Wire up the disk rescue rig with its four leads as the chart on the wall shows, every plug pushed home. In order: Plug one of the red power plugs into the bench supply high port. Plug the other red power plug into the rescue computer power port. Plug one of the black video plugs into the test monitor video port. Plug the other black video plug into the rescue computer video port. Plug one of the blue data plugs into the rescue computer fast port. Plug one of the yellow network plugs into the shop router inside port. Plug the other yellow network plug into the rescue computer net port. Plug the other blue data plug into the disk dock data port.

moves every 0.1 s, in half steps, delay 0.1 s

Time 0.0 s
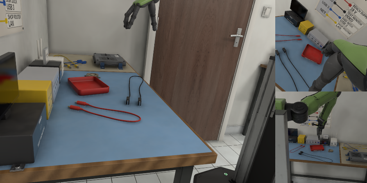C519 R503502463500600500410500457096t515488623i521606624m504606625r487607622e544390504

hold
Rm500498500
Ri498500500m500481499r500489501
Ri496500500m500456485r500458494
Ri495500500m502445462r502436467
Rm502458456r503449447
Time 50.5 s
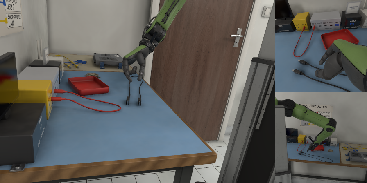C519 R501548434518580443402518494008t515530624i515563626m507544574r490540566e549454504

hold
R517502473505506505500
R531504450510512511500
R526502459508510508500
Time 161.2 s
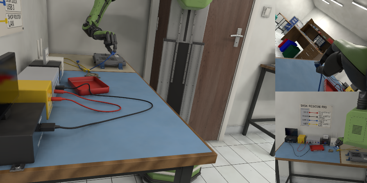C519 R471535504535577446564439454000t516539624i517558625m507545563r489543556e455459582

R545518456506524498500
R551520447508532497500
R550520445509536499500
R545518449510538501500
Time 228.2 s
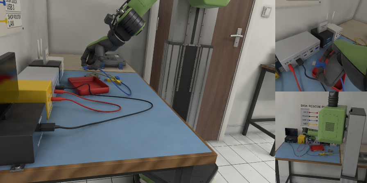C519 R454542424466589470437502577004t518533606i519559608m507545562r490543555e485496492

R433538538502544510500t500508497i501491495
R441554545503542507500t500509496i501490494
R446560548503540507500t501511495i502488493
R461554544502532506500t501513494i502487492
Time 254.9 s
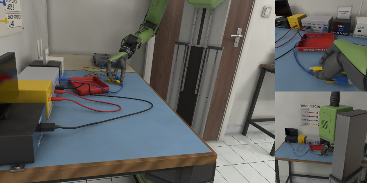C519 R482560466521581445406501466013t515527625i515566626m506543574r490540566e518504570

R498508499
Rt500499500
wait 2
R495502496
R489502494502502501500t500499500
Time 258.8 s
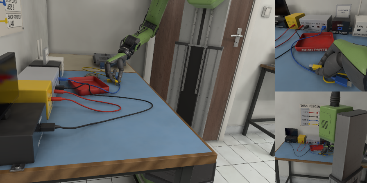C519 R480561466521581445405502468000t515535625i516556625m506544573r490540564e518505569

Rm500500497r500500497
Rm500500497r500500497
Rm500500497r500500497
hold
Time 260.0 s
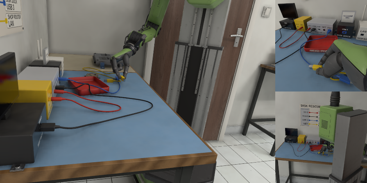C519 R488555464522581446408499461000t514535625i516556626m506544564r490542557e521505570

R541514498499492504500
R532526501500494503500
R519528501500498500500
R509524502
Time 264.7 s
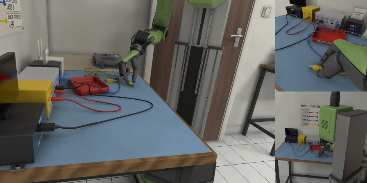C519 R497558464524589461411504455005t513532625i516559626m506544574r490540566e532509564

hold
R500492500
R498486499
R490490493502498504500
R482498487504496505500
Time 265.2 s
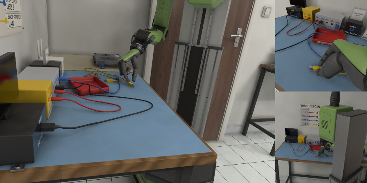C519 R496556464524589461411504455003t515534625i516559626m506544574r490540566e531509564

R486504489
R494508495
R497512500
R500512500
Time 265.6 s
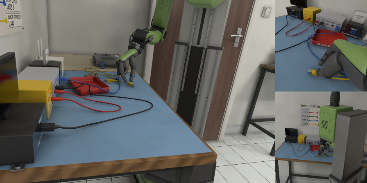C519 R494558462522590463411503454003t515534625i516559626m506544574r490540566e530510562

hold
R497510500503500500500
hold
hold
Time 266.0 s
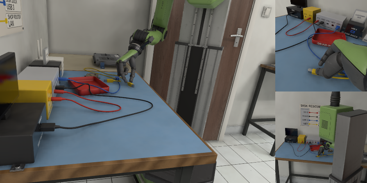C519 R494558462522590463411503454001t516535624i516559626m506544574r490540566e530510562

R497506500
R499506502500500500500t498499500
R503504502
R507504508
R507504508t497497501
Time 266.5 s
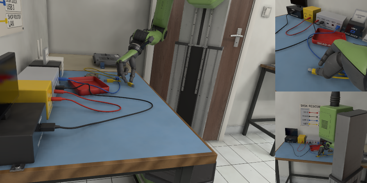C519 R495558463523590463411503454000t516536624i516559626m506544574r490540566e530510562

R508506506500500500500
R508508506
R508508506501500498500
R506510505
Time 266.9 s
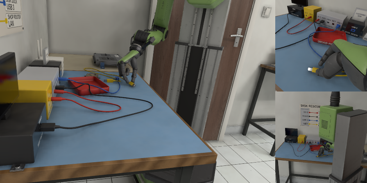C519 R496559464523590463412504453003t514533625i516559626m506544574r490540566e532509563

R505510504t499501500
R503510502
R502508501t500503500
R503504502500500500500t500503499
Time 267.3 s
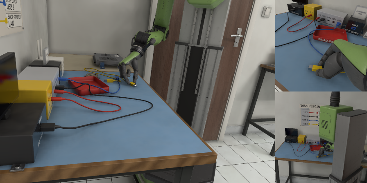C519 R497560465524590464412505453005t514532625i516559626m506544574r490540566e533509564

Rt501503499
R508500503t501503499
R509500504
R508500503500500500500
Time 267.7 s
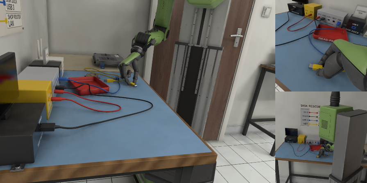C519 R499561465524590464412505453003t514534625i516560626m506544574r490540566e534509564

hold
R500502500500500500500i500498499
Rt501502499
Ri500498499
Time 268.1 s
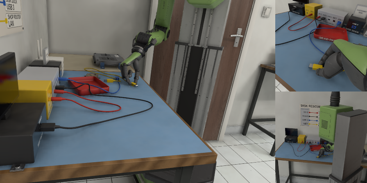C519 R499561466525590464412505453003t514534625i516560626m506544574r490540566e535508564

Rt501503499
hold
Rt501504499i501496499
Rt501509497i501491497m500500497r500500497
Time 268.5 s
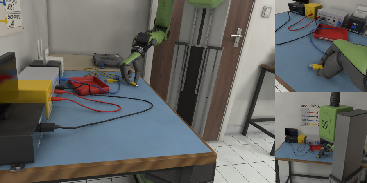C519 R499561466525590464412505453003t515534624i516560625m506544574r490540566e535508564

Rt501514495i502486495
Rm500500497r500500497
Rm500500497r500500497
Rt502512496m500500497r500500497
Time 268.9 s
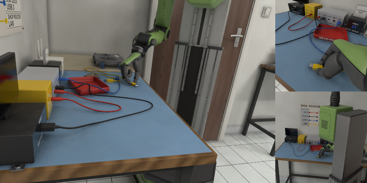C519 R499561466525590464412505453001t515535624i516559625m506544571r490540563e535509564

Rt501508498i501491497m500500497r500500497
Rt501504499i501495498m500500497r500500497
Rm500500497
R501494498i501495499m500500497r500501498
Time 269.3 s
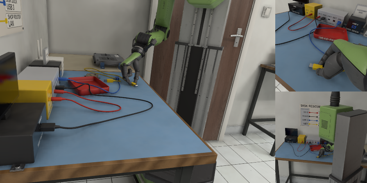C519 R499561466525590464412505453002t515535624i516559625m506544568r490540559e535509564

R501484498t501506499
R500476500
R500474500
R493470502500502500500
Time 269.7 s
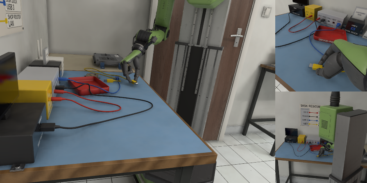C519 R499557466524590464412505453002t515535624i516560625m507544565r490541558e534508565

R481462506503506500500
R462458514505514496500
R442462524509526494500
R431472533515534493500
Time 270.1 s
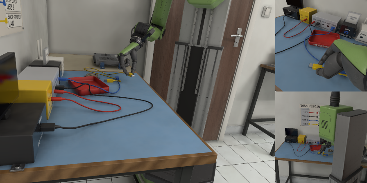C519 R492549469523591465408508463002t515535624i516560625m507544565r490541558e524506567

R427482538516538495500i501493498r500501500
R432490539516542495500t501508497i501492497m500500499
R437492538514544495500t501509497i501491497r500501499
R442490539511544498500t501511496i501490496m500501498
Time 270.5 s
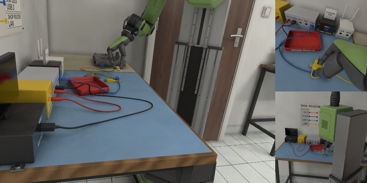C519 R479546476518593468402515489002t515535624i516559625m507544565r490542558e512504568

R443490540510544500500t501512496i502489496
R444488538509544502500t501513496i502487496r500501499
R446488537508544503500t501511497i502489497
R453488533506540505500t501512496i502488496
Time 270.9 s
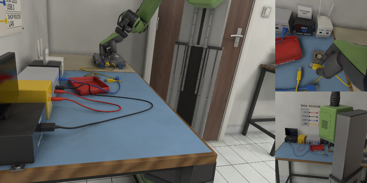C519 R467544484508595470403515522002t515535624i516559625m507545563r490543556e502500567

R465488527506530505500t501513495i502487495
R477490518505520504500t501511496i502489496
R488496509t501507498i501494498
Rt500505499i500495499
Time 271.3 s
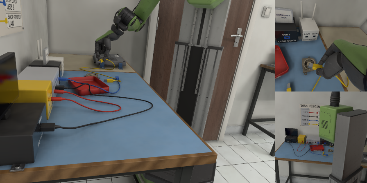C519 R460543489500596473409511541002t515535624i516559625m507545563r490543556e496498566

Rm500499501r500499501
hold
Rm500500502
B500500507
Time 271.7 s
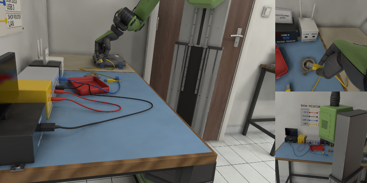C519 R460543490499596473409511541002t515534624i516560626m507544564r490543557e496498566

B500500522
B500500541
B500500555
R501498496 B500500561
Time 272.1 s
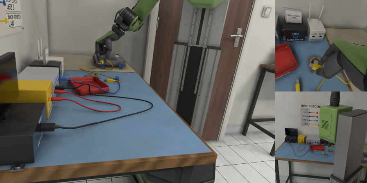C519 R463543480502596473406511533003t515534624i516559626m507545565r490542557e494498561

B500500559
B500500549
R501500501 B500500533
R500500503
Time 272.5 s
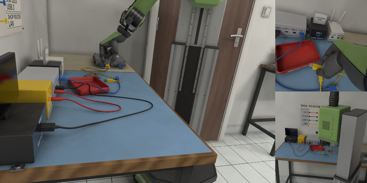C519 R472542462506596474402511518003t515534624i516559626m507545565r490542557e489498546

hold
R500500503
hold
hold
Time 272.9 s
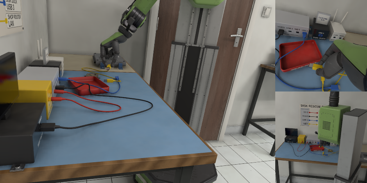C519 R473542461506596474402511517003t515534624i516559626m507545565r490542557e489498544

hold
R484496505500512503500
R466494512502524506500
R451490516502536509500
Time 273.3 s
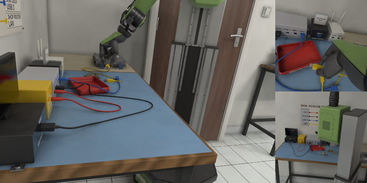C519 R471542462503596473403510523003t515534624i516559626m507545565r490542557e488498544

R443488518502542512500
R438488522500546513500
R438490522499546514500
R437496524499546514500
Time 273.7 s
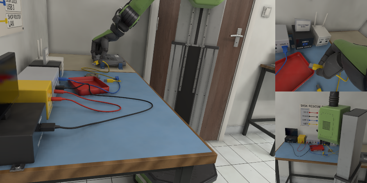C519 R457540467486596475416502555003t515534624i516559626m507545565r490542557e483495539

R434506523496546514500
R434516523496544514500
R436522526496544514500
R444528530495546512500
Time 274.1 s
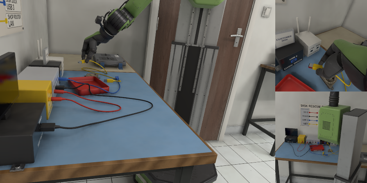C519 R444542472471593480436497576003t515534624i516559626m507545565r490542557e480495535

R452532529496546511500
R459536529496546508500
R465538526496546508500t501506498i501494498r500500501
R472532523496538508500
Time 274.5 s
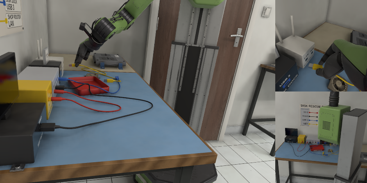C519 R433551479457590490470496595003t515534624i516559626m507545565r490542557e481497528

R480524516498526507500t501508498i501492497m500500499
R489512509500514503500t501506498i501494498r500500499
R495504504i501495498
hold
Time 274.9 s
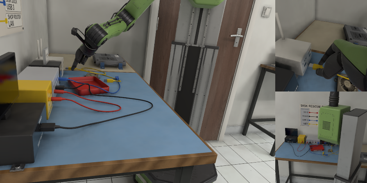C519 R430554481454589496482496598003t515534624i516559625m507545564r490542557e482498524

Rm500500501r500500501
Rt500505499
R493500498
R487500497502500499500
R490500498
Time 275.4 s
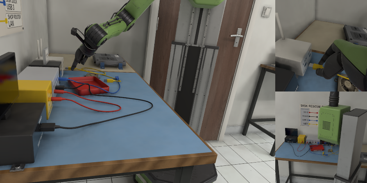C519 R429554481454589495482496598003t515534624i516559625m507545565r490542558e481498524

hold
hold
hold
R496498498
R492498496
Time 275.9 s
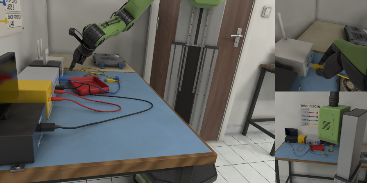C519 R428554481454589496482495598003t515534624i516559625m507545565r490543558e481497523

R491498495
R495500497
R496500498
R496500498
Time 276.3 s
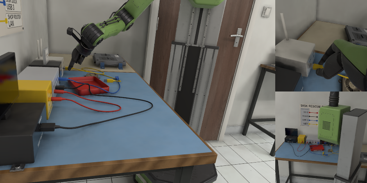C519 R426554480455589496482495598003t514534624i516559625m507545565r490543558e481497522

R496500498
Rt502507498i501493498
Rt502508498i501491498m500500499r500500499
Rt502510497i501490497m500500498r500500498
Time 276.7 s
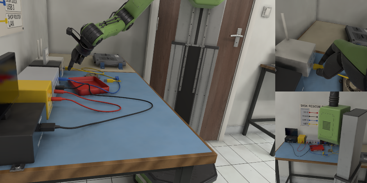C519 R426554480455589496482495598003t514535624i516560625m507545565r490543558e480497522

R497500500t503515495i503485495m500500499r500500499
R496502498t505529487i506472486m500500501
R493504498t507542475i509459473m500500501
R493504495t508543474i510458471m499500500
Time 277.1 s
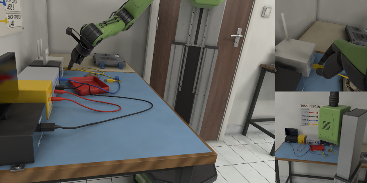C519 R426554480455589496482495598001t514536624i516559625m507545564r490543557e480497521

R494502492499500498500m500500499
R494500492i510457471r500501499
R492498494t509539476i510455470m500500499
R489498496i511454470m500500499
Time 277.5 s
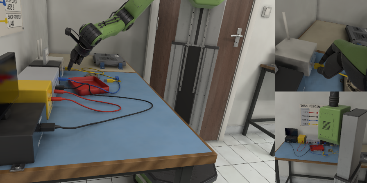C519 R425554479455589496482495598000t513540622i515562625m507545564r490543557e480497520

R489498499
R493500498
Rt510537478i511453469
hold
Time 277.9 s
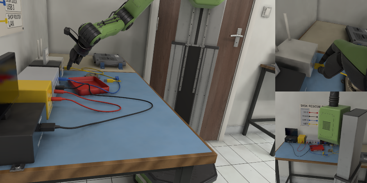C519 R424554479455589496482495598000t512541622i515562625m507545563r490543556e480497520

hold
R493504495
R491504492
R490502490
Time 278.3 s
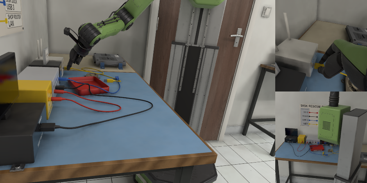C519 R424554479455589496483495598000t512541622i515562625m507545563r490543556e480497520

R488500492t511535478
R486500496
R483502496
R483504496
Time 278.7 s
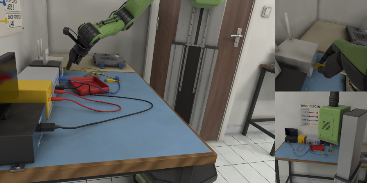C519 R424554479455589497483495598000t512542622i515563625m507545563r490543556e480497519

R482504494
R482504491497498500500
R481504490t511537476i511453471
hold
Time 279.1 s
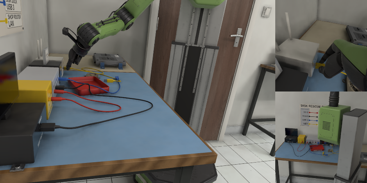C519 R423554479456590496483495598000t510543621i515564625m507545563r490543556e480497518

R484502493
Rt512534478
R486500496
hold
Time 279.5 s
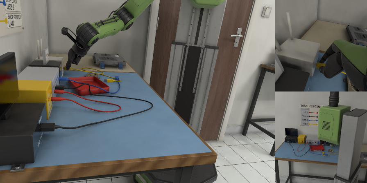C519 R423554478456590496483496598000t508544620i515565625m507545563r490543556e480497518

hold
hold
R487502497
hold
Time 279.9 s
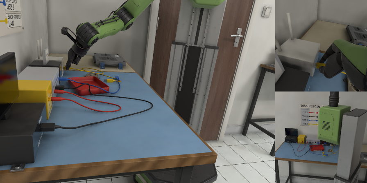C519 R423554478456590496483496598000t509544620i515565625m507545563r490543556e480497518

R488504495
hold
R488502495
R488500495
R487500497
R486502499
R486506499
hold
R486504496
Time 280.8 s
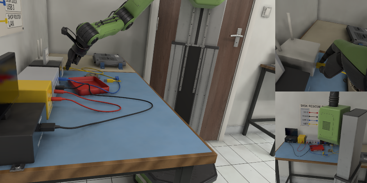C519 R423554478456590496483496598000t509544620i515565625m507545563r490543556e480497518

hold
hold
R488504495498504501500
R486504493498512501500
R486504493498516501500
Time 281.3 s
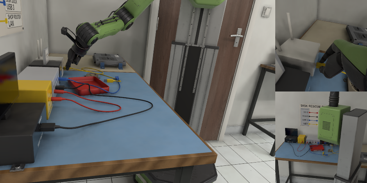C519 R422554478456590497485496599000t508544620i515565625m507545563r490543556e480497517

R488502495500518500500t514533479i511451470
R488504495500518500500
R488504495498516501500
R488504495498510501500
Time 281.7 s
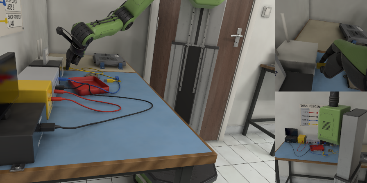C519 R422554478456590504499495600000t507545620i515565625m507545563r490543556e480496511

hold
hold
R491504495498502501500
R489504493497506500500
